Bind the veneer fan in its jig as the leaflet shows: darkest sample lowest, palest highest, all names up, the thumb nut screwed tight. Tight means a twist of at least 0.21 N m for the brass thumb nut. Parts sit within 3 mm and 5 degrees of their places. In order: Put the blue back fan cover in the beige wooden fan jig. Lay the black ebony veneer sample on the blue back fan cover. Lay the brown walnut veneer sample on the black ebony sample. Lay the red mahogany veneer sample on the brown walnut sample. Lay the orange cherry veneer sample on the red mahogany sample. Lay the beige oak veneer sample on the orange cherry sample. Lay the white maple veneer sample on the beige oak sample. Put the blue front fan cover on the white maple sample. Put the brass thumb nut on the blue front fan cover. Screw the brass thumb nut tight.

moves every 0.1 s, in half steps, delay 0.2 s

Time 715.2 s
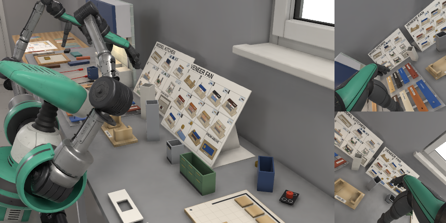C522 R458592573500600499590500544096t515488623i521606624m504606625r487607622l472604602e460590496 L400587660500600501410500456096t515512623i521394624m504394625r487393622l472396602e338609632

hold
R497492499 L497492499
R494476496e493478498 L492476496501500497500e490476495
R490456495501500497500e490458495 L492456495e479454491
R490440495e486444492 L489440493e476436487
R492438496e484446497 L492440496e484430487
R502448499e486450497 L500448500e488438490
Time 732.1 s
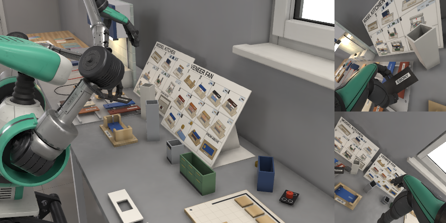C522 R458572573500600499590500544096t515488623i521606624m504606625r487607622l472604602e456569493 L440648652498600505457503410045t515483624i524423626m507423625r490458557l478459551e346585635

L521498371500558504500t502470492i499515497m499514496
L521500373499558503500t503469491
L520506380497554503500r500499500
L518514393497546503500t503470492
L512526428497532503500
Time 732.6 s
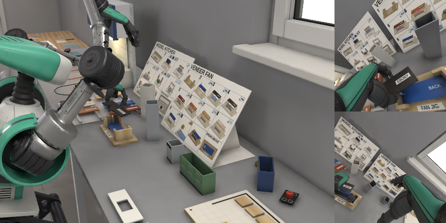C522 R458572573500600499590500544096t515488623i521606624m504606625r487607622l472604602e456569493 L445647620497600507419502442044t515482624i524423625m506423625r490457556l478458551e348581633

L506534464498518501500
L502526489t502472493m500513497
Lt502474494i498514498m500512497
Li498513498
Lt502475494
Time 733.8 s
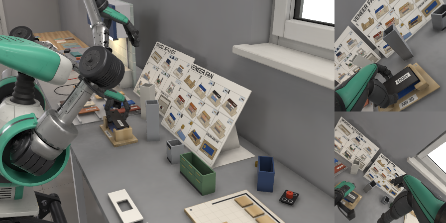C522 R458572573500600499590500544096t515488623i521606624m504606625r487607622l472604602e456569493 L447653608497600507409500459044t515482624i523423625m506423625r490457556l478458551e354579632

L497504499497502499500
L499506498502502499500
L499508498
L499510498
L500510500
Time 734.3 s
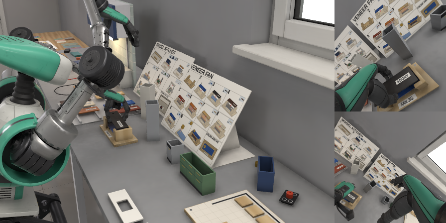C522 R458572573500600499590500544096t515488623i521606624m504606625r487607622l472604602e456569493 L447654607497600506409500460044t515482624i524423625m507423625r490457556l478458551e353580633

L498506501498500501500
hold
hold
hold
hold
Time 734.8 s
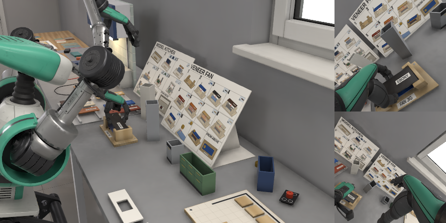C522 R458572573500600499590500544096t515488623i521606624m504606625r487607622l472604602e456569493 L447656607497600506408500460044t515482624i524423625m507423625r490457556l478458551e354580633

L500504500492498496500
L499512503483498494500
L499524503485500493500
L498532501492500496500
L497534499
L499528498
L499516498
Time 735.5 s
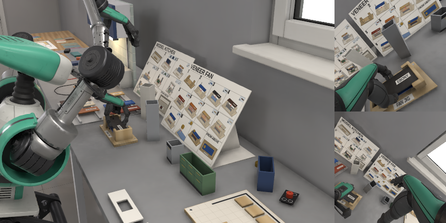C522 R457572573500600499590500544096t515488623i521606624m504606625r487607622l472604602e456569493 L447660607501600497409500459044t515482624i524423625m507423625r490457556l478458551e351586636

hold
hold
hold
hold
L500502500t501486498i500507499m499507499
